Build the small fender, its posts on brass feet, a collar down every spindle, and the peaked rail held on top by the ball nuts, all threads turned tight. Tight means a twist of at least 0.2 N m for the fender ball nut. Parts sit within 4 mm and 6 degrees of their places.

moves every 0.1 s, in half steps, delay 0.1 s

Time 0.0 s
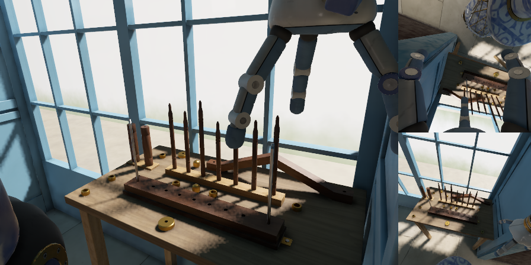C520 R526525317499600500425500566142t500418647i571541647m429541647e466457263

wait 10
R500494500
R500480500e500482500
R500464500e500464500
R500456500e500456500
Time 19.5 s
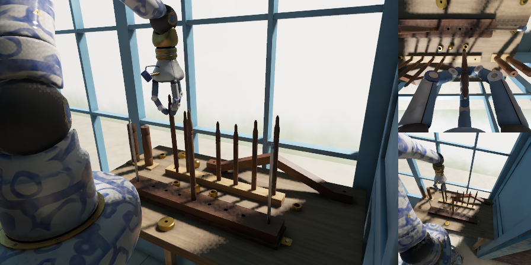C520 R477554439499600501453499588010t500487645i512507645m489506645e431453383

R514504408e512470437
R513506425
R511504447
R509504466
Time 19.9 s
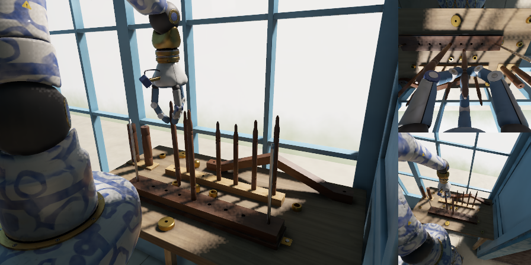C520 R480555422499600501453499588010t500487645i512507645m489506645e434448371

R504502481
R501500490
hold
R502500499
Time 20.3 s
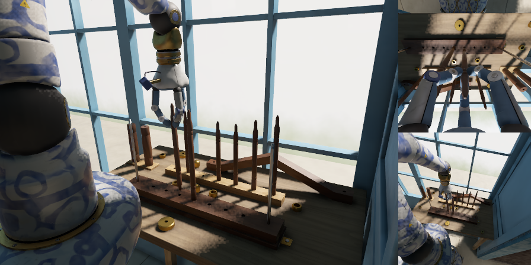C520 R480555420499600500453499588010t500487645i512507645m489506645e435447369

hold
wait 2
R500502500
R500506500498500501500
R502508499
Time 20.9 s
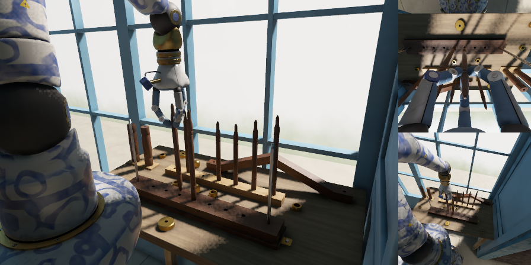C520 R480556419499600500453500588010t500487645i512507645m489506645e435447371

R503510501499500503500
R502512499499500503500
R500512500t500506497i489496494m510496495
R500510500
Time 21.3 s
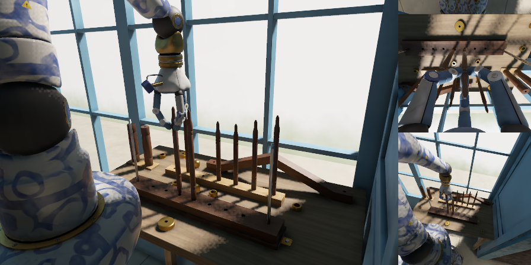C520 R481558419498600499453500588010t500487645i512507645m489506645e435448373

R500510500
R500510500
R500510500
R500510500
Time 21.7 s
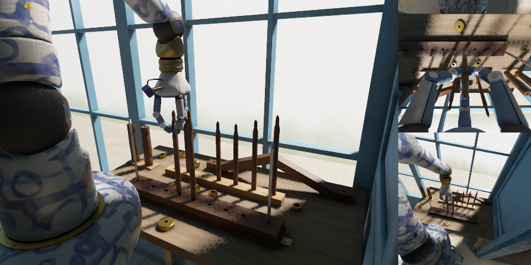C520 R481561419498600499453500588010t500487645i511507645m489507645e435449375

R500510500
R500512500
R500510500
hold
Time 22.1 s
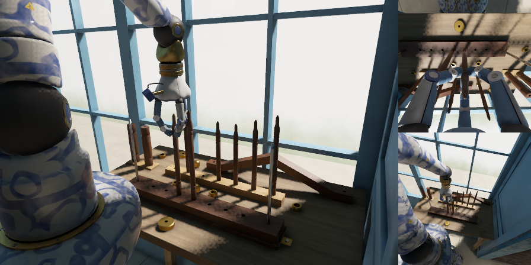C520 R481563420498600499453500588010t500487645i511507645m489507645e435450377

R501500497
hold
hold
Rt500503499i494497497m506497497
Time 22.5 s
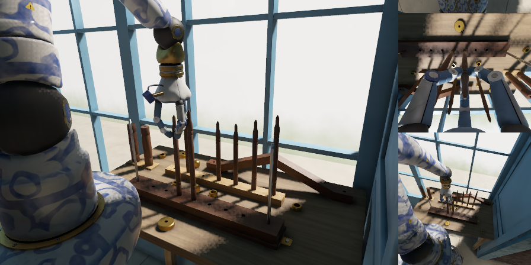C520 R481563419498600499453500588013t500486646i513508646m487507646e435450377

Rt500501500i499500500m501500500
Rt500499500i501500500m499500500
Rt500498500i501501500m499501500
Rt500498500i501501500m498501500
Rt500497500i502501500m498501500
Rt500495500i505503500m495503500
Rt500495500
Rt500496501i504502501m496502501
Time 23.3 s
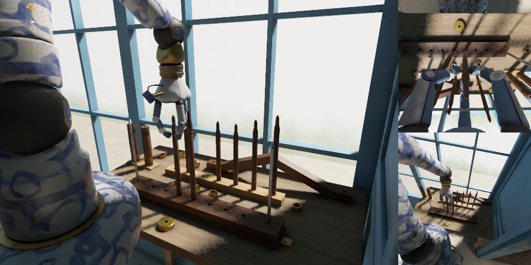C520 R481563419498600499453500588023t500481646i517510646m483510646e435450377

Rt500497501
R500490500m498501501
R501472502
R501456502i501500500
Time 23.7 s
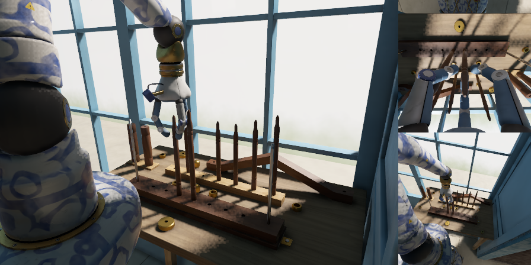C520 R481561419498600499453500588028t500478647i519511647m481511647e435449375

R501448502e497488466
R502448503
R504454507
R518458512
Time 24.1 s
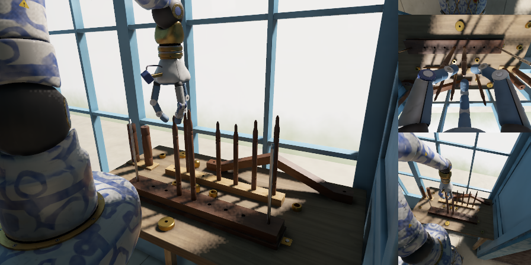C520 R481550420498600499453500588029t500478647i519511647m481511647e436447368

R537454521
R561452525
R586458518
R605470511
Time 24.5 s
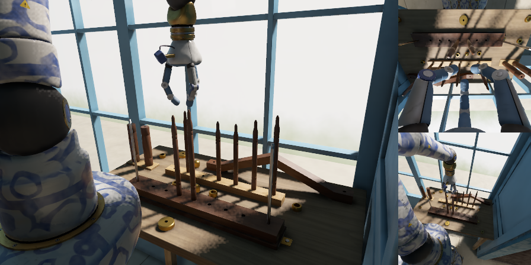C520 R494540425497600499453500588029t500478647i519511647m481511647e438449375

R613482506502500499500
R618492502e554538565
R619500497501500497500e562544560
R619512492e574546548
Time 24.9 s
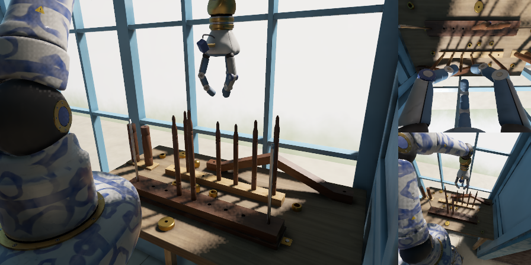C520 R519538426497600499453499588029t500478647i519511647m481511647e450457389

R617524489502500496500e582550538
R607538488e579550530
R592552488e573550522
R574558486e560544516
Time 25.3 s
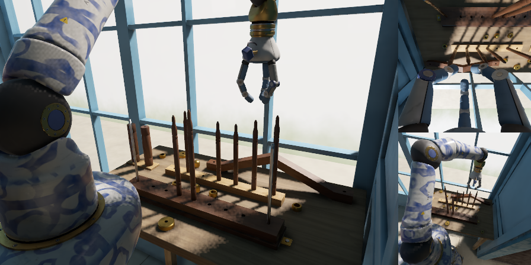C520 R542546423498600500453499588029t500478647i519511647m481511647e468469396

R549554487
R526548493
R511546498
R503548501
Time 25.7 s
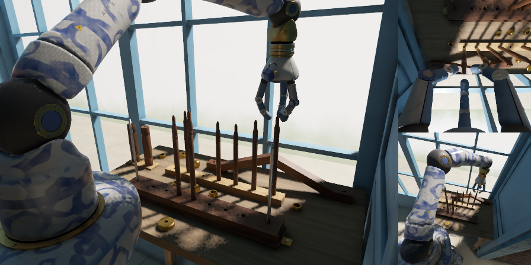C520 R549557422498600500453499588029t500478647i519511647m481511647e475475398

R500548500
R500542500
R500532500
R499520498
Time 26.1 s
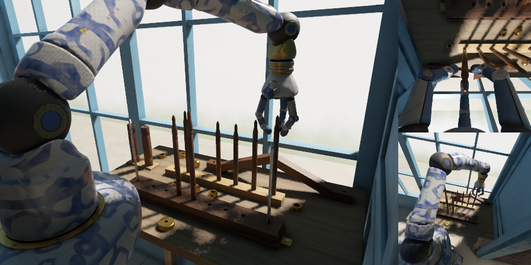C520 R549566422499600501453499588029t500478647i519511647m481511647e476477400

hold
hold
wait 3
Rt500505500i495498500m505498500
Rt500511500i490495500m510495500
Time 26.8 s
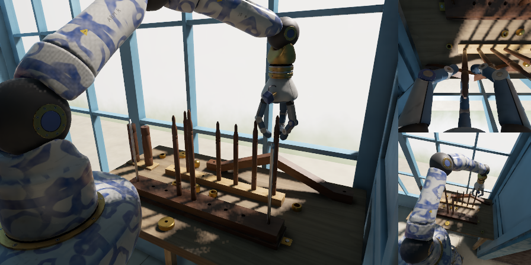C520 R549567421499600501453499588028t500478647i519511647m481511647e476478400

Rt500502499i497498499m504498499
Rt500506497i492495496m508495496
Rt500504500i496498500m503498500
Rt500502500i497499499m503498499
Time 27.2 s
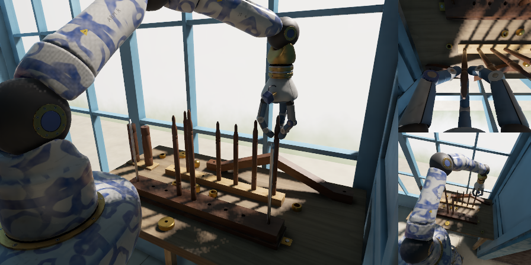C520 R549567421499600501453499588012t500485645i512507645m488507645e476478400

Rt500505498i493496497m507496497
Rt500508495i489493492m512493492
R500496500i490493493m511493493
R500484500i490494494
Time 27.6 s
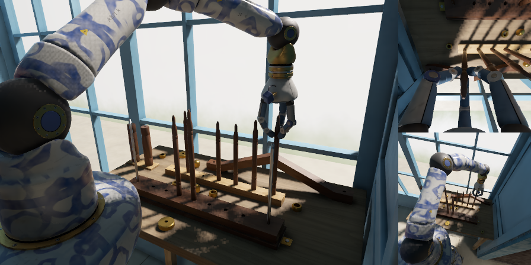C520 R549567421499600501453499588010t500486646i511506645m489506645e476477400

R500474500
R500468500e493494500
R493470497
R478476492
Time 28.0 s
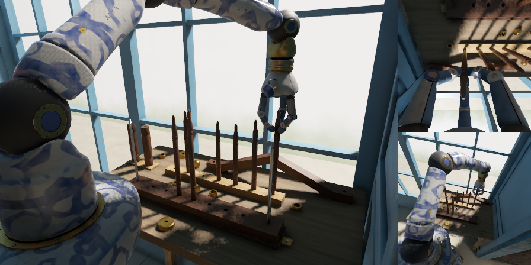C520 R549562421499600501453499588010t500486645i511506645m489506645e474475399

R464478485
R446474480
R428474473
R410478468
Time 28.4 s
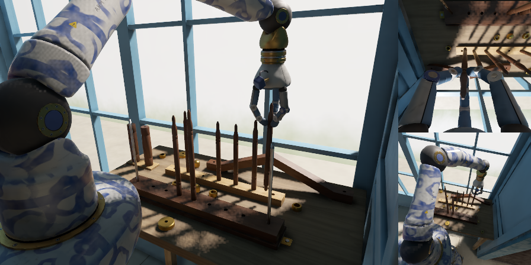C520 R540557418499600501453499588010t500486645i511506645m489506645e464466395

R397486466
R389496469e422448450
R394504473e431456449
R408508476e449464450
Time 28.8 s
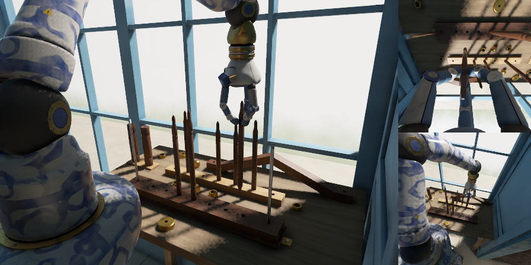C520 R518554411500600501453499588010t500486645i511506645m489506645e448454384

R428508480e465474456
R448506486e477484467
R467504493
R481502496
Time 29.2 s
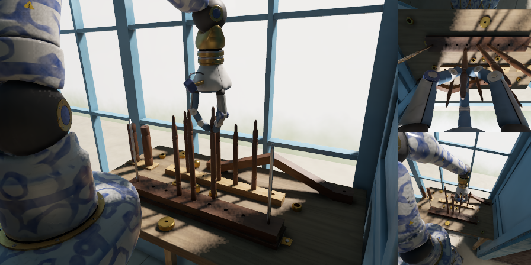C520 R504556407500600501453499588010t500486645i511506645m489506645e442449376

R491500497
hold
hold
hold
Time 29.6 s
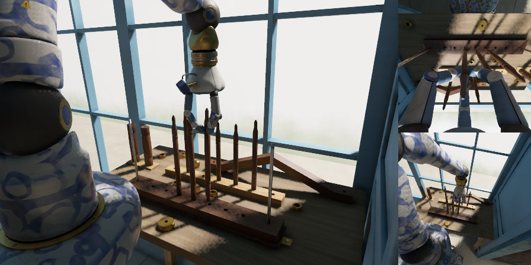C520 R502556407499600500453500588010t500486645i511506645m489506645e442449375

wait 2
R500502500
R498506501499500498500
R496510500500500496500
R497510499
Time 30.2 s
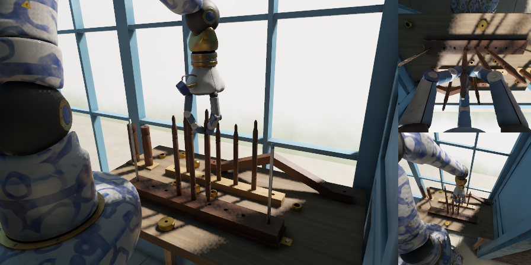C520 R501557407501600500453501588010t500486645i511506645m489506645e441449375

R500510500i491495495m510495494
R501512502
R500512500
R499510498
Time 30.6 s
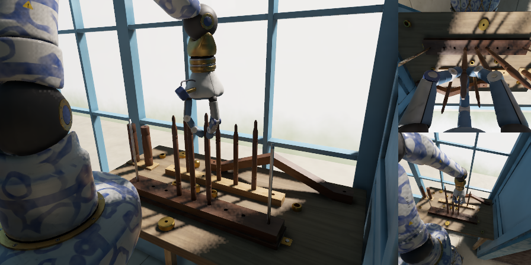C520 R501560407501600500453501588010t500486645i511506645m489507645e442450377

R499510498
R500510500
R501510502
R500510500
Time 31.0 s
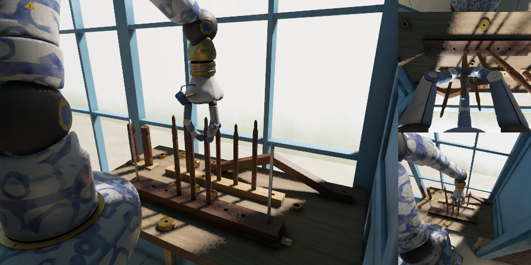C520 R501562407501600500453501588010t500486645i511506645m489507645e442450378

R500508500
R500504500
hold
hold
Rt500506498i494496497m507496497
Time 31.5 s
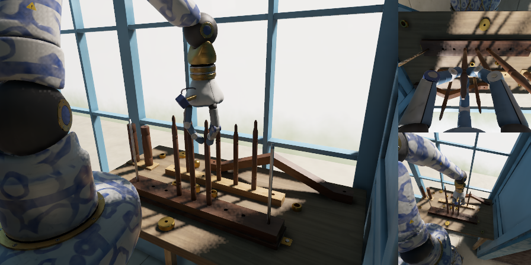C520 R501563407501600500453501588012t500486646i512507646m489507646e442451379

Rt500502499i498499499m502499499
Rt500499500i501500500m499500500
Rt500499500i501501500m499501500
Rt500498500i501501500m499501500
Rt500498500i502501500m498501500
Rt500495500i505503500m495503500
Rt500495500i505503500m495503500
Ri505503501m495502501
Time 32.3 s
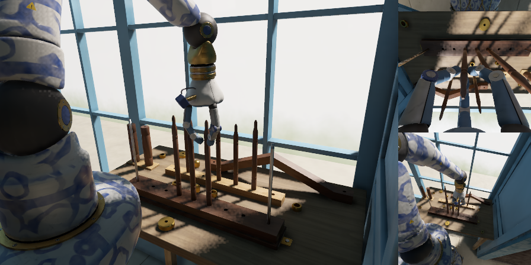C520 R501563407501600500453501588020t500481646i515509646m485509646e442451379

Rt500498501
R500494500
R500476500m499501500
R500458500
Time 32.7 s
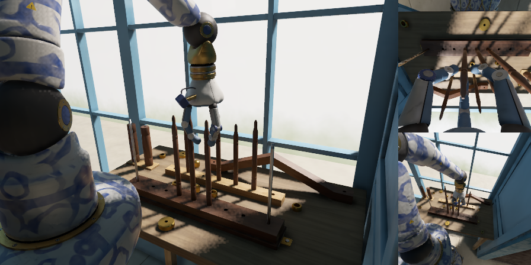C520 R501562407501600500453501588028t500478647i519511646m481511647e442450377

R499446498
R500442500e488488467
R510448508e493494485
R524460518
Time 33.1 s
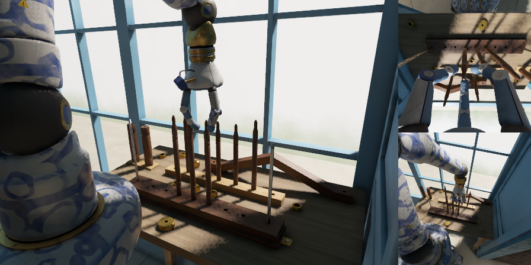C520 R502551407501600500453500588028t500478647i519511646m481511646e440447370

R549472535
R570482553
R587498565499500503500
R594518565
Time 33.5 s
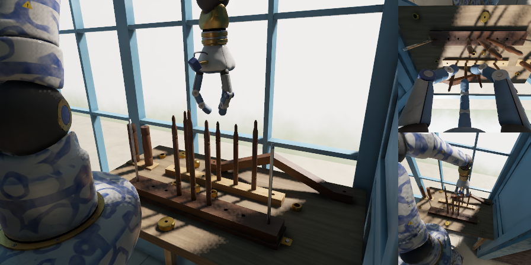C520 R513545416501600499453501588028t500478647i519511646m481511646e447454385

R593538559503500501500e573570579
R585550547503500501500e569570563
R567552533e559558543
R546550520e542542525
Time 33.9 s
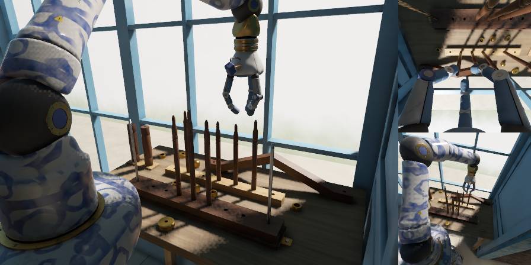C520 R532554428498600499453500588028t500478647i519511646m481511646e462469400

R523548509e524526515
R508550502e510518512
R500552500e506516513
R500548500e505516511
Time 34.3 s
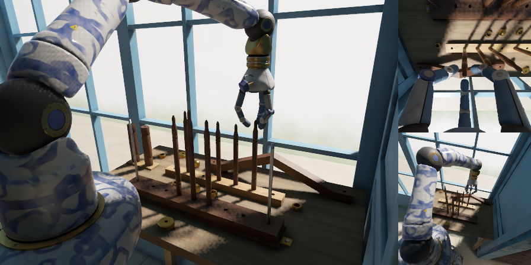C520 R536565429498600500453499588028t500478647i519511646m481511646e466475403

R500536500
R499524498
R499512498
hold
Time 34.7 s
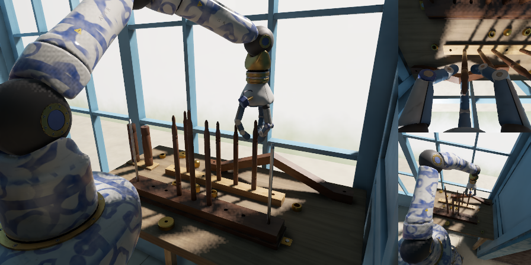C520 R536572429499600500453499588028t500478647i519511646m481511646e467476404

hold
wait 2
Rt500504500i497498500m503498500
Rt500510500i493496500m507495500
Rt500505500i496498500m504498500
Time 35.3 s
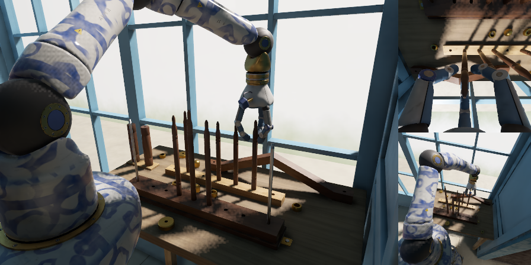C520 R536572429499600500453499588025t500480647i518510647m482511647e467476404

Rt500505498i494496498m506497498
Rt500503500i498499500m502499500
Rt500504500i496498500m504498500
Rt500500499i499500500m500499500
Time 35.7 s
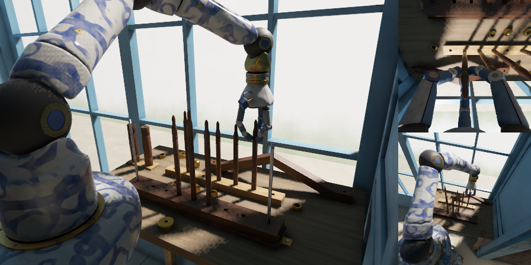C520 R536572429499600500453499588013t500487647i513508646m487508646e467476404

Rt500503498i494496497m505497497
Rt500507496i490494494m510494494
Rt500508496i489494493m511494493
R500496500
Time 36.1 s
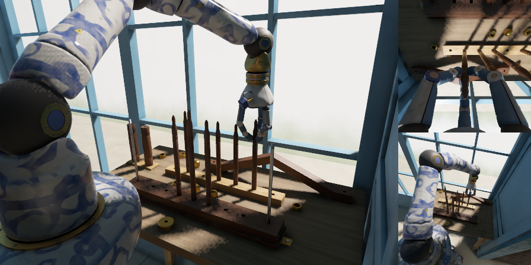C520 R536572429499600500453499588010t500488646i511506646m488507646e467476404

R500488500
R500478500m510495495
R500472500
R499470498
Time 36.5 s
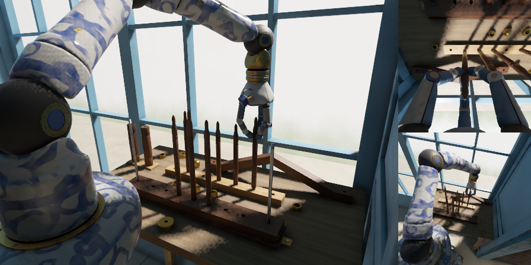C520 R536569429499600500453499588010t500488645i511506645m488507645e466475403

R493472490
R488474477
R479472461
R471466447e469458470
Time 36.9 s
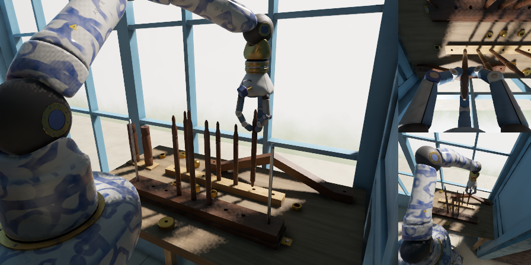C520 R535563426499600500453499588010t500488645i511506645m488507645e463469399

R460460435e460450459
R450462430e456444450
R444472432e455448446
R444486439e459458448
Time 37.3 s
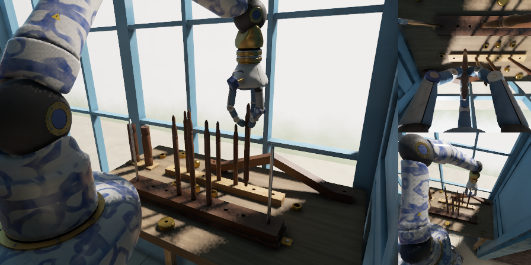C520 R526555412500600501453499588010t500488645i511506645m488507645e453457388

R450506452e470470457
R457520463e480480473
R467526474e487490484
R475526480e493496493
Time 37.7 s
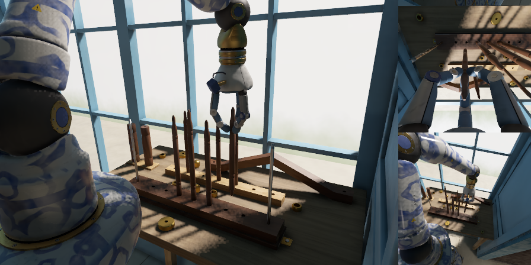C520 R515557402500600501453499588010t500488645i511506645m488507645e448452381

R485520488
R491512494
R496506498
hold
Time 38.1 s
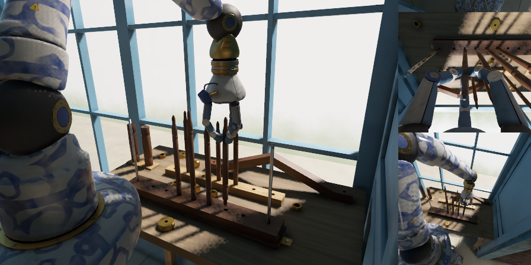C520 R512561400499600500453500588010t500488645i511506645m488507645e448452381

hold
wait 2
R500500500i490495495m511495495
R499504498502500499500
R499508498501500497500
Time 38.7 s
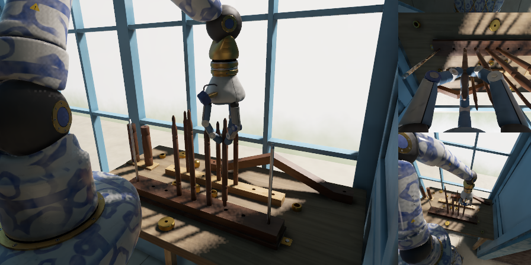C520 R512561400500600500453499588010t500488645i511507646m488507646e448452381

R499510498501500497500
R500512500
R499512498
R500510500
